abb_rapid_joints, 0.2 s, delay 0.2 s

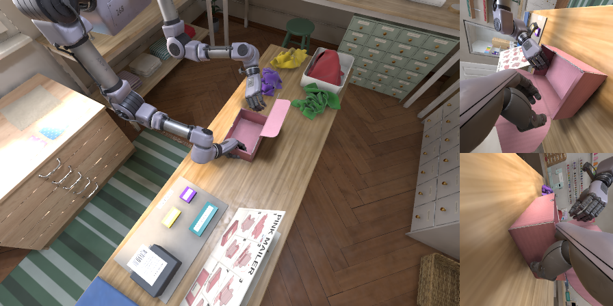R joints 3 0 78 55 -54 -121, 498 -140 821, 62 7 -78, 5 99 13, 3, tips 12 36 123, 21 54 125, 5 55 126, -12 57 122, -31 61 109. L joints 7 -11 95 33 -74 -112, 525 81 937, 62 -8 -78, 11 99 -2, 30, tips 15 -24 124, 23 -70 125, 5 -69 125, -13 -70 122, -33 -70 110. Torso joints 612. Base. Camera 643 -594 1669, -19 46 -87, 94 35 -2
T_ROB_R: MoveAbsJ [3.3,-0.1,78.5,54.5,-53.5,-120.8], vmax, fine, tool0;
T_ROB_R: g_MoveTo 3.5;
T_ROB_R: Set_thumb [12.1,36.4,122.8];
T_ROB_R: Set_index [21.1,54.3,124.8];
T_ROB_R: Set_middle [5.0,55.4,125.7];
T_ROB_R: Set_ring [-11.6,57.0,121.9];
T_ROB_R: Set_little [-31.1,61.4,109.1];
T_ROB_L: MoveAbsJ [7.1,-11.2,95.2,32.7,-74.1,-111.8], vmax, fine, tool0;
T_ROB_L: g_MoveTo 30.2;
T_ROB_L: Set_thumb [15.1,-24.3,124.3];
T_ROB_L: Set_index [22.5,-69.6,125.2];
T_ROB_L: Set_middle [5.0,-69.2,125.5];
T_ROB_L: Set_ring [-12.8,-69.7,121.7];
T_ROB_L: Set_little [-32.9,-70.2,109.5];
Set_torso [612.3];
Set_base [0.0,0.0,0.0];

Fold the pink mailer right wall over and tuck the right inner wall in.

T_ROB_R: MoveAbsJ [3.3,-0.1,78.2,54.9,-53.2,-121.5], vmax, fine, tool0;
T_ROB_R: g_MoveTo 0.0;
T_ROB_R: Set_thumb [12.9,43.4,120.8];
T_ROB_R: Set_index [21.1,50.2,123.8];
T_ROB_R: Set_middle [5.0,52.5,124.8];
T_ROB_R: Set_ring [-11.7,56.3,121.0];
T_ROB_R: Set_little [-31.2,61.1,109.1];
T_ROB_L: MoveAbsJ [7.1,-11.1,95.2,32.8,-74.1,-111.8], vmax, fine, tool0;
T_ROB_L: g_MoveTo 30.6;
T_ROB_L: Set_thumb [15.2,-24.4,124.3];
T_ROB_L: Set_index [22.5,-70.0,125.4];
T_ROB_L: Set_middle [5.0,-69.7,125.4];
T_ROB_L: Set_ring [-13.0,-69.1,121.8];
T_ROB_L: Set_little [-32.8,-69.8,109.5];
Set_base [-0.1,0.2,0.0];
